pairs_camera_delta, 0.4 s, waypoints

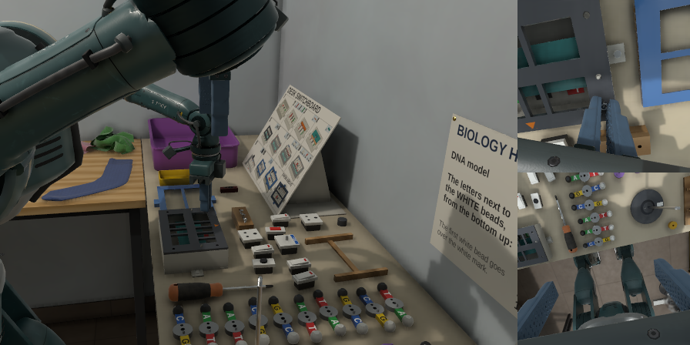R -65 -80 697, -4 93 35, 24 35 -91, 110. L -127 78 1198, -3 94 35, 16 -34 93, 8. Base. Camera 562, 4 -94 -35

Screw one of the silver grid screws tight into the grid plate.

R: position x=+0 y=+0 z=+0 | L: position x=+0 y=+0 z=+0 grip=+15 | base forward=+0 left=+0 turn_left=+0.0
